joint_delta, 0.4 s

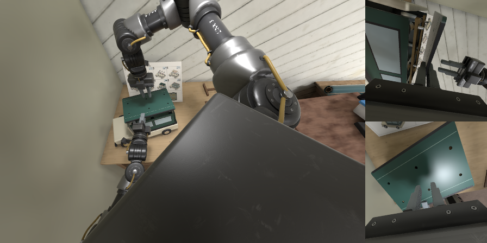R joints 106 37 -121 97 -68 11 16, 542 -315 301, -1 0 -100, -74 -67 0, 24. L joints 22 -5 -70 83 19 -16 -72, 499 -229 237, 67 -73 -8, 7 -4 100, 5. Torso joints 927. Base. Head -52 57. Camera 93 -55 789, 33 -42 -84, -79 -62 0

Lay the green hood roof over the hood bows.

R500500500501500500500500 L493500498468498539511495 B500500500 E500500
